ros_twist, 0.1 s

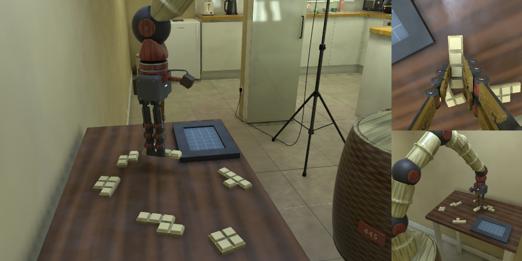R 518 -380 67, 0 0 -100, 73 69 0, 23. Camera 825 298 414, -48 -79 -39, -85 52 -1

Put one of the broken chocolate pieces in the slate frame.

twist: {linear: {x: -0.206, y: -0.017, z: 0.021}, angular: {x: 0.00, y: -0.03, z: 0.59}}
gripper: {position: 0.015}
